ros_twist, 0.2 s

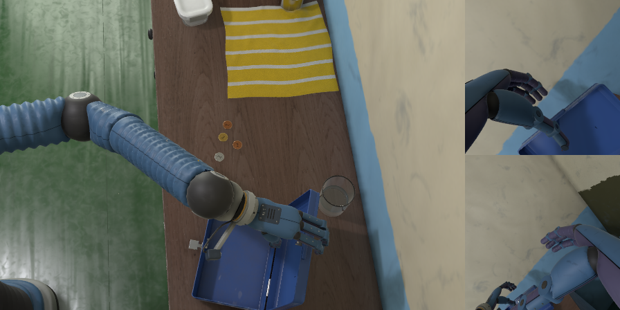R 638 -273 443, 73 69 -3, 69 -73 -4, 116, tips 15 -27 139, 23 111 142, 6 111 142, -11 111 137. L 969 -6 256, 40 -12 -91, -87 27 -42, 81, tips 15 7 142, 23 -89 142, 6 -89 142, -10 -90 137. Camera 762 -330 1484, 8 40 -91, 99 -10 4

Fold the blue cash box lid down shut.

right_twist: {linear: {x: 0.000, y: 0.001, z: 0.000}, angular: {x: 0.00, y: 0.00, z: 0.00}}
right_gripper: {position: 0.116}
right_thumb: {thumb_x: 0.000, thumb_y: 0.000, thumb_z: 0.000}
right_index: {index_x: 0.000, index_y: 0.000, index_z: 0.000}
right_middle: {middle_x: 0.000, middle_y: 0.000, middle_z: 0.000}
right_ring: {ring_x: 0.000, ring_y: 0.000, ring_z: 0.000}
left_twist: {linear: {x: 0.035, y: -0.012, z: -0.046}, angular: {x: 0.00, y: 0.00, z: 0.00}}
left_gripper: {position: 0.081}
left_thumb: {thumb_x: 0.000, thumb_y: 0.000, thumb_z: 0.000}
left_index: {index_x: 0.000, index_y: 0.000, index_z: 0.000}
left_middle: {middle_x: 0.000, middle_y: 0.000, middle_z: 0.000}
left_ring: {ring_x: 0.000, ring_y: 0.000, ring_z: 0.000}
